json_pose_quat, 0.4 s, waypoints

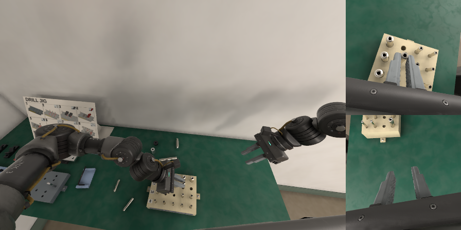R 350 -330 210, 0 58 -82, 100 0 0, 30. L 301 -57 115, -8 -65 -76, -99 13 0, 11. Base. Camera 130 -7 727, 68 -5 -73, -8 -100 0
{"right": {"position": [0.350, -0.330, 0.210], "rotation": [0.214, -0.674, -0.674, -0.213], "gripper": 0.030}, "left": {"position": [0.301, -0.057, 0.115], "rotation": [0.262, 0.619, -0.703, 0.231], "gripper": 0.011}, "base": [0.000, 0.000, 0.000]}

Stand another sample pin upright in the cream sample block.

{"left": {"position": [0.303, -0.057, 0.110], "gripper": 0.000}}
